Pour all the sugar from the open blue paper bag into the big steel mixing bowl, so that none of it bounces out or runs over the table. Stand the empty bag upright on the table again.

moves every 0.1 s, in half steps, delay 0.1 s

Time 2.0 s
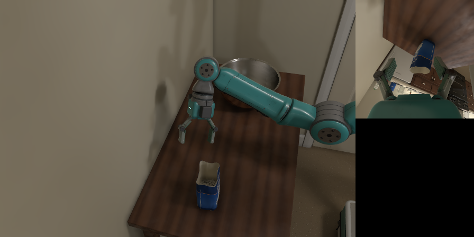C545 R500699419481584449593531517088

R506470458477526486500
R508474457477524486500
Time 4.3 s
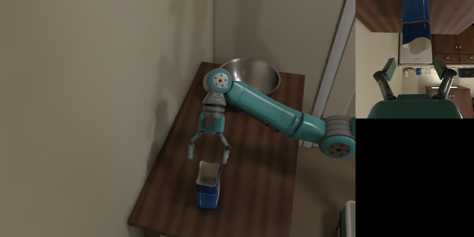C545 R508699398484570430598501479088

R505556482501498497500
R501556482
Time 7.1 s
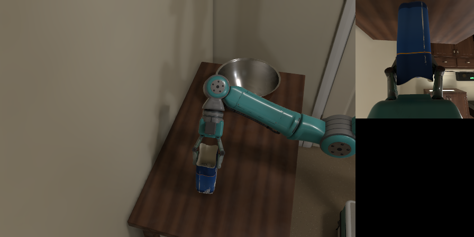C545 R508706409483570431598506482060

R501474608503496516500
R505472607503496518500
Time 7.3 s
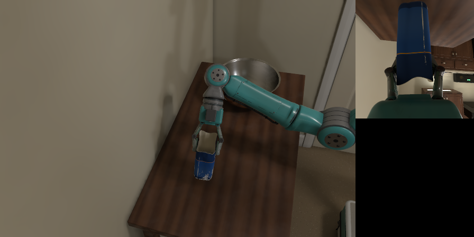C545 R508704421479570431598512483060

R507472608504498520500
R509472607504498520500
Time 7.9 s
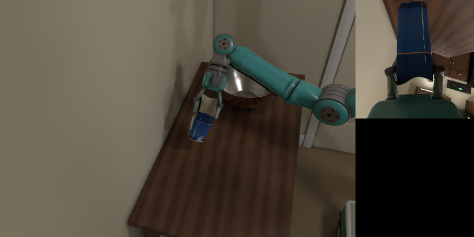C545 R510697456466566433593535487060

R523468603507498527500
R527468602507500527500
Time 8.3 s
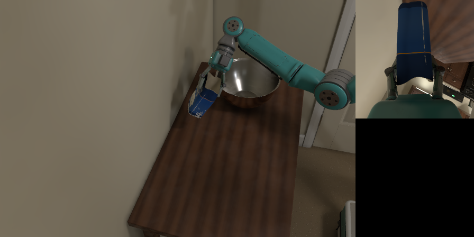C545 R515691479454562436584553491060

R537470600510502533500
R542476597508502534500
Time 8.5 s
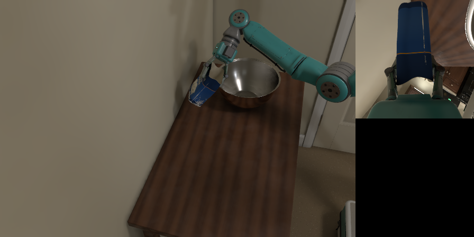C545 R517689487449559437580560492060

R545478594511502535500
R545486585512504532500
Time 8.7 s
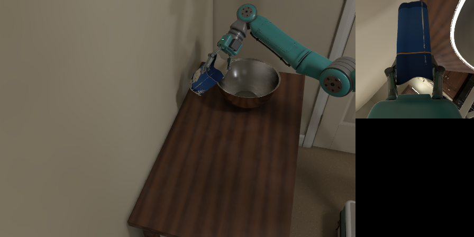C545 R523687501440553440570572494060

R541492569511504530500
R532496549509502526500
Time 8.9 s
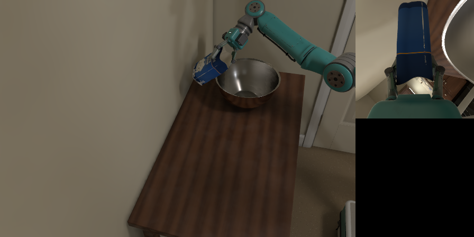C545 R526686508435550442563577496060

R522498532507502521500
R511496515
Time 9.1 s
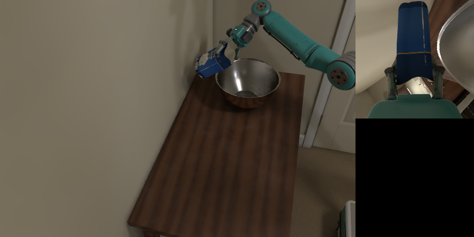C545 R530687515430545445554584499060

hold
R501492497502500504500
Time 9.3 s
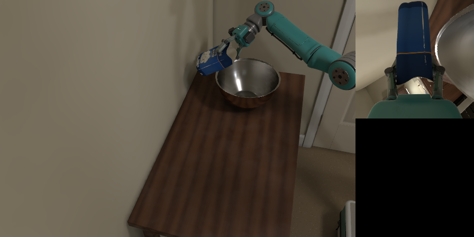C545 R531687516428543445553585499060

hold
hold
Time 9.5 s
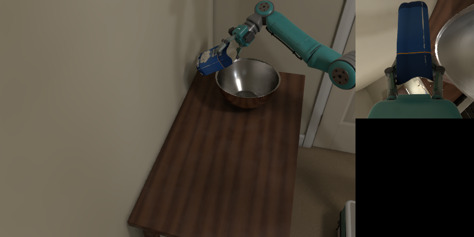C545 R531687516428544445553585499060

R504490498
hold
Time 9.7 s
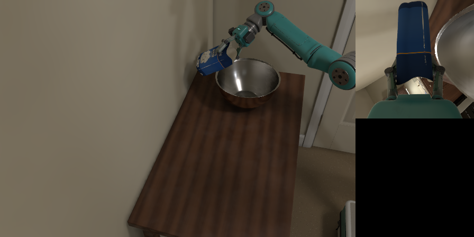C545 R531687516428544445553585499060

R502492499
hold
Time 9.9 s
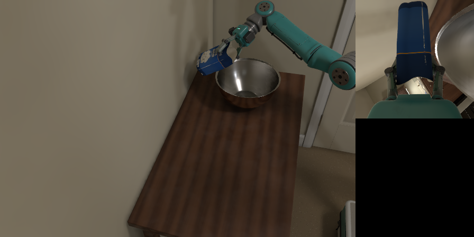C545 R531687516428544445553585499060

hold
hold
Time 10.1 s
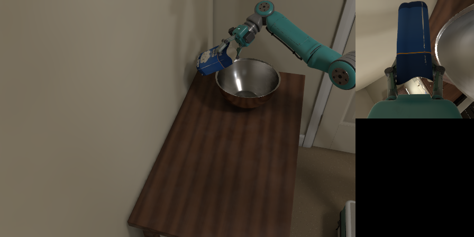C545 R531687516428544445553585499060

hold
R507496506503500512500
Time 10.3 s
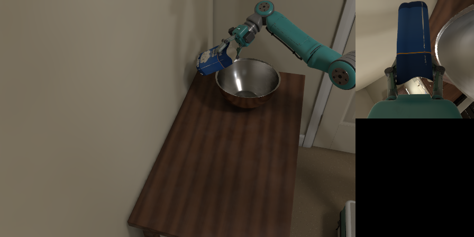C545 R531687516428544445553585499060

R513502514506500519500
R516508521510502524500
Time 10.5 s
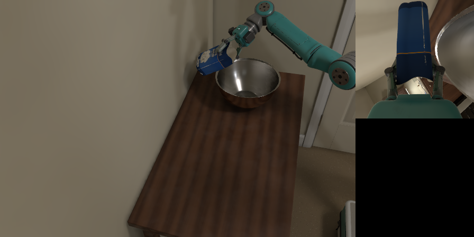C545 R531687517428542445551586500060

R516512521514502527500
R516518517514504533500
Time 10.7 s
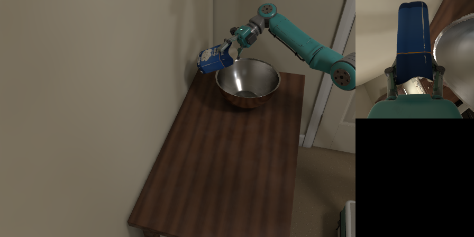C545 R533689520423537448542591503060

R515520515516504537500
R513520510518504536500
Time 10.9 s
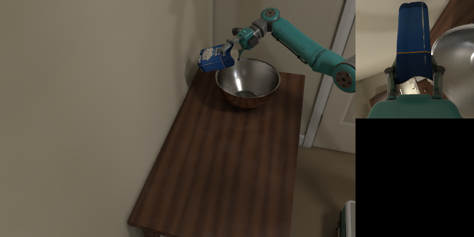C545 R534691521420532450534594507060

R513518505518504536500
R513514501517504534500
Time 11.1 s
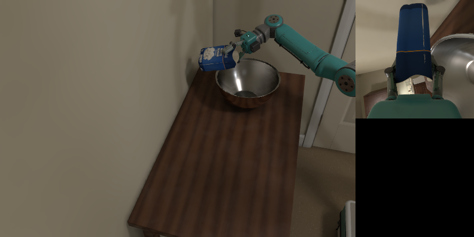C545 R536695523414523454519597514060

R512506502516504532500
R510500498515502529500
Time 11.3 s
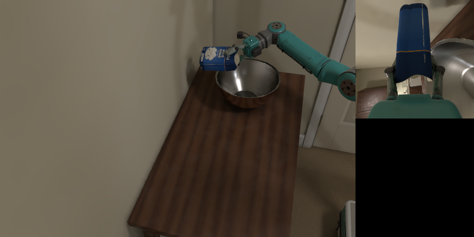C545 R537697523412517456510598518060

R509494496512500528500
R509490496511500526500
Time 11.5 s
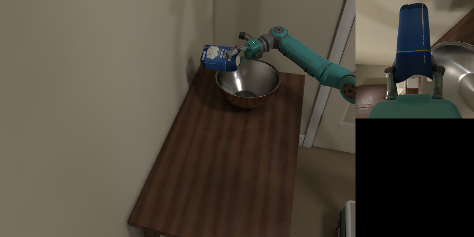C545 R538697524410511457501597523060

R507486497510502524500
R507482497510502522500
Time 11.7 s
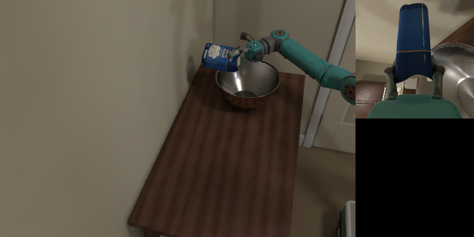C545 R538697523410505458492596527060

R507480495510502522500
R507478495510502522500
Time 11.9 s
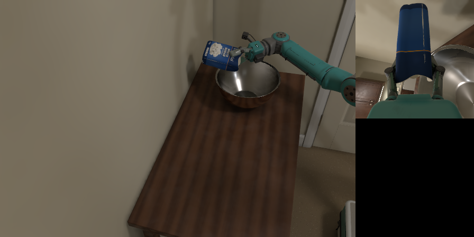C545 R539696523409498459484594531060

R507478495510500522500
R507478497511500519500
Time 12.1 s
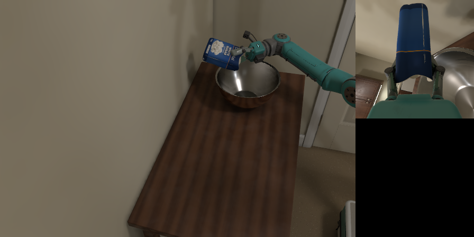C545 R540694523409493459478591534060

R507476497511502519500
R507476495510502522500
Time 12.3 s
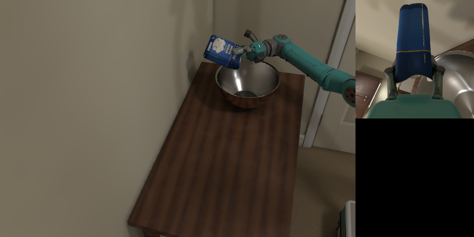C545 R540692523409489459473588538060

R507476495510500522500
R507476495511500519500
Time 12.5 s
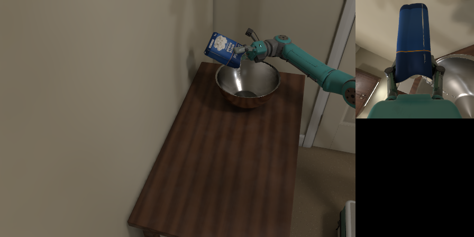C545 R541691523410485459468586540060

R507476495511502519500
R507478495511502519500
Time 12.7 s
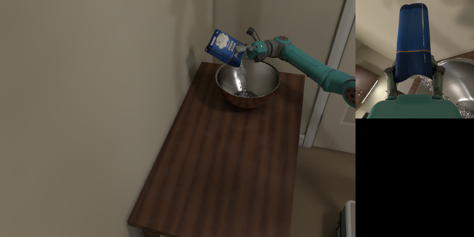C545 R542688522411480459461581544060

R508478494511502519500
R508474494508502518500
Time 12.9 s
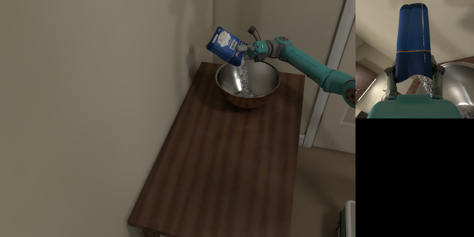C545 R542687522412477459458578546060

R510476493508502518500
R510476493510500518500
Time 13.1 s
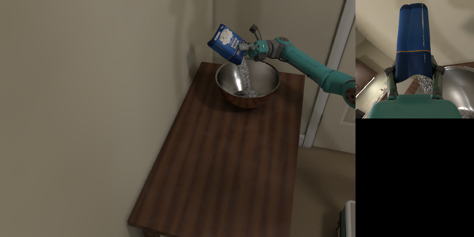C545 R543685522413473459453574549060

R509480496509500516500
R506484498505502511500
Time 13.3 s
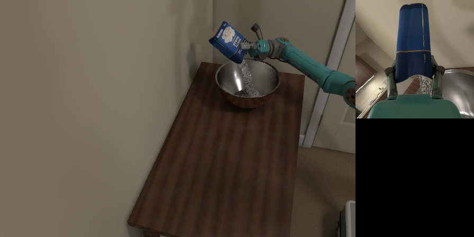C545 R544683521415468457448568552060

hold
hold
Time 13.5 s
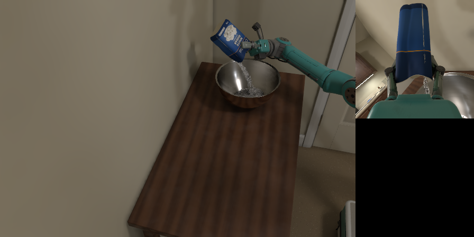C545 R544682522416466458447566553060

hold
hold
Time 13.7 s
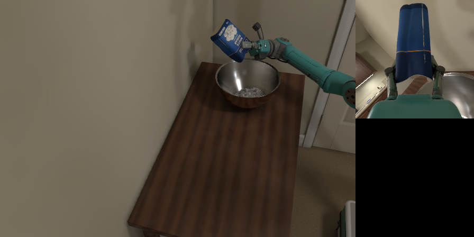C545 R545682521416466458447566553060

hold
R500492496
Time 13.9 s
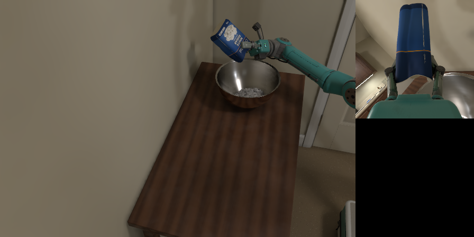C545 R544682521416466458447566553060

hold
R500494496
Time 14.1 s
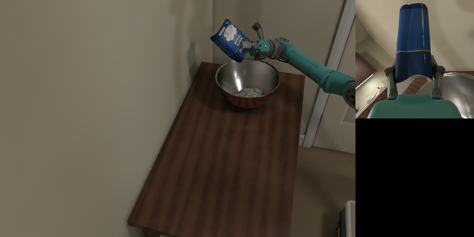C545 R544682521416466458447566553060

hold
hold
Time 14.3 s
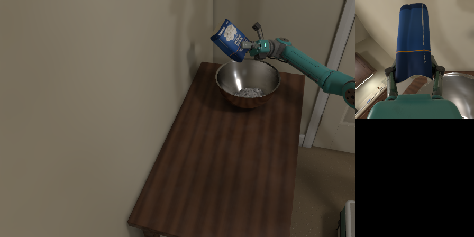C545 R544682521416466458447566553060

R498496494498498496500
R492500492495494489500
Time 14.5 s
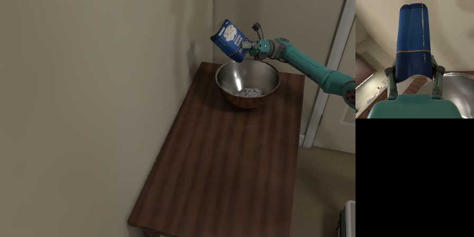C545 R544682521416467458447566553060

R487506490494492481500
R482508488492492475500
